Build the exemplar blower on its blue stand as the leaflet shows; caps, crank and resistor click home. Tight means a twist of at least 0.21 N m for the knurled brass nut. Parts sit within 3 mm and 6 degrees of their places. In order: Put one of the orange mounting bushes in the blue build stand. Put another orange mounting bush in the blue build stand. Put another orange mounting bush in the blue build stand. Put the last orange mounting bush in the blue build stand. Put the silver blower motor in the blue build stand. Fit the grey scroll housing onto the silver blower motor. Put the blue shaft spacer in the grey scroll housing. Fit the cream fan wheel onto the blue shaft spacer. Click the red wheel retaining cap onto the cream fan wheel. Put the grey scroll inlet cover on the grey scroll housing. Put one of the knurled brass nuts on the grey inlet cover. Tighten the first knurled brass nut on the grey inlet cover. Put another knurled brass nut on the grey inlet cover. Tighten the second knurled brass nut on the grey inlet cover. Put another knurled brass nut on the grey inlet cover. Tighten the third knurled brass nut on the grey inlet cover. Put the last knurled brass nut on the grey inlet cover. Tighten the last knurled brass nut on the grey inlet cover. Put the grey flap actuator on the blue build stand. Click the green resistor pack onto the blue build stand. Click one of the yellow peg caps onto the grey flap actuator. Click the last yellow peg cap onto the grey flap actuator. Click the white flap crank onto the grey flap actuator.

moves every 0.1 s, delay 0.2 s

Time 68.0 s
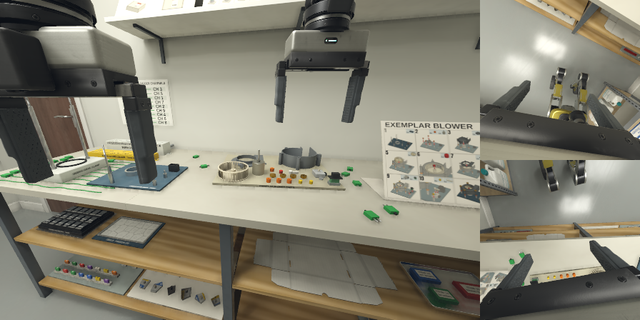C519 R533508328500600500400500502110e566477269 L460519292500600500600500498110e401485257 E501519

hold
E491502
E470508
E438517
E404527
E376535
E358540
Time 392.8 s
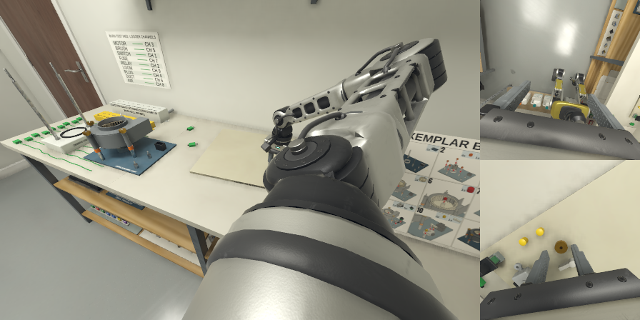C538 R536611379500600500416500554043e572516332 L425514217500600500540500592110e434479148 E434538

hold
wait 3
R499510501
R499519501
R499519501
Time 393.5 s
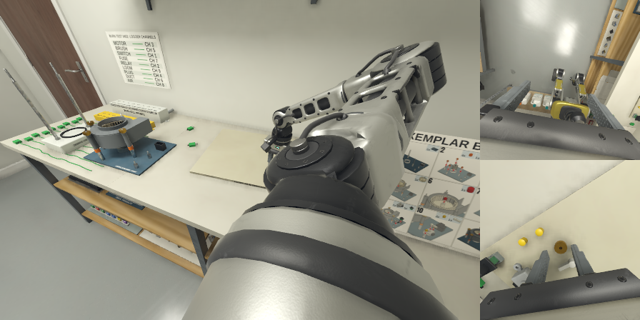C538 R536611380500600500416500554043e572516332 L425514217500600500540500592110e434479148 E434538

R500511501
R501504500
R500501500
hold
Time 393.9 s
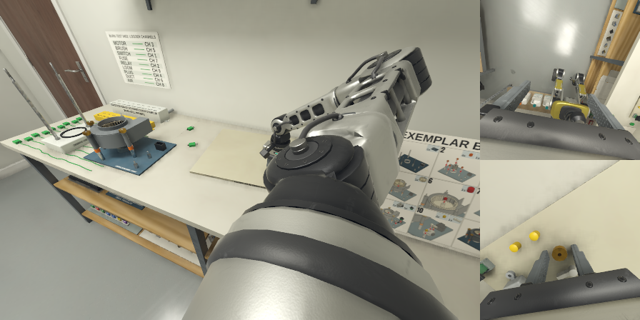C538 R536618380500600500416500554043e570518335 L425514217500600500540500592110e434479148 E434538

hold
R500500500500500500460
R500500500500500500460
R500500500500500500465
hold
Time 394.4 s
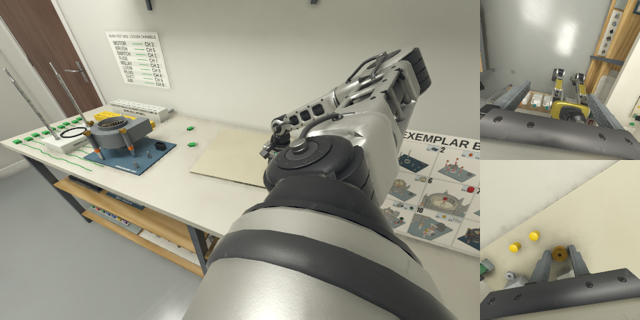C538 R536618380500600500416500554035e570518335 L425514217500600500540500592110e434479148 E434538

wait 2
R500492500
R499477500
R493466503500496500500
R483464506500490500500
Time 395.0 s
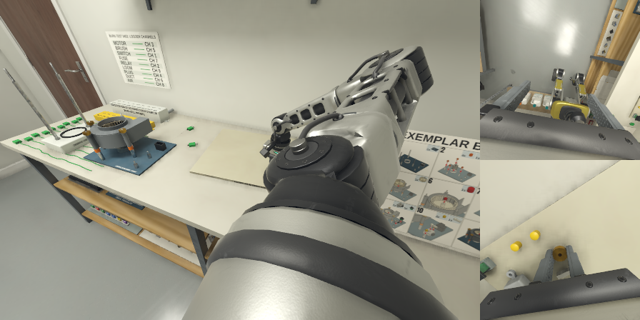C538 R536616380500600500416500554025e570518334 L425514217500600500540500592110e434479148 E434538

R475467510500485500500
R471471511499483500500
R471473512499482500500
R470474512500482500500e491511511
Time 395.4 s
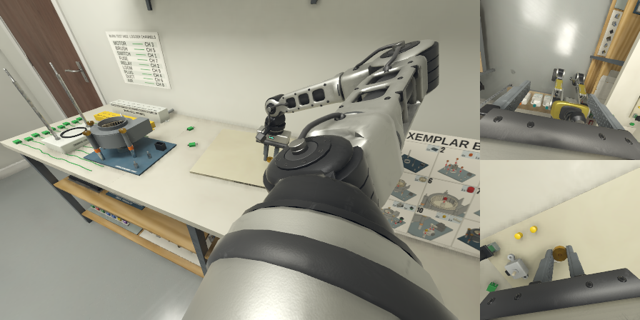C538 R530603382500600500410500543025e571515333 L425514217500600500540500592110e434479148 E434538

R470473512501482500500
R470473511500482500500
R472475511500483500500
R474477510500484500500
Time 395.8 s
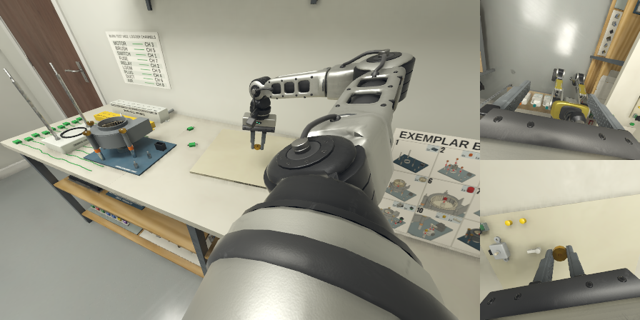C538 R516590388500600500401500515025e567519338 L425514217500600500540500592110e433479148 E434538

R478480509500486500500
R483485507500490500500
R489491504500494501500
hold
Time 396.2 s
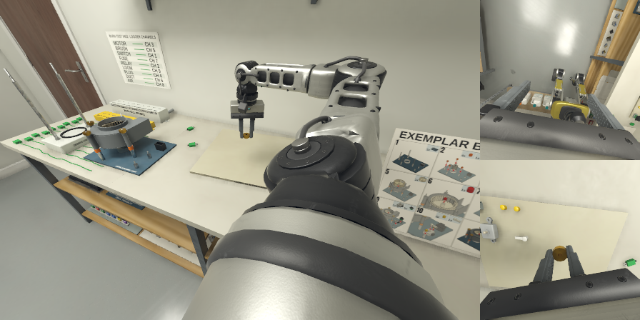C538 R505580392500600500400500493025e560524344 L425514217500600500540500592110e434479148 E434538

R499499500
hold
hold
B502500500
B507500500
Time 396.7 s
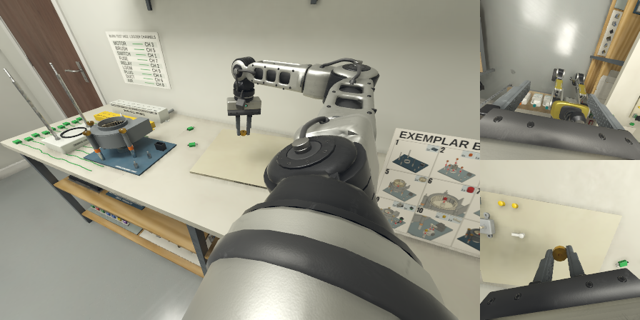C538 R503579393500600500401500489025e558525345 L425514217500600500540500592110e434479148 E434538

B513500500
B521500500
B528500500
B535500500
